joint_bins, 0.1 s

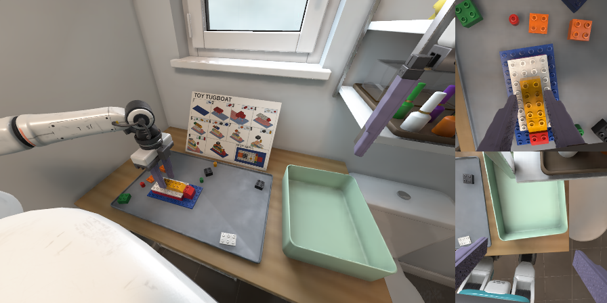R joints 135 25 -106 86 -50 98 -122, 427 -112 359, 0 0 -100, 0 -100 0, 128. L joints 105 92 -109 121 -93 86 -46, 332 422 78, 0 0 -100, 97 26 0, 39. Torso joints 376. Base. Head 31 40. Camera 143 44 515, 65 40 -64, 52 -85 0

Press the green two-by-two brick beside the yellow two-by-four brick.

127 128 128 129 128 127 128 255 145 141 119 129 127 138 124 91 130 128 128 128 128 128
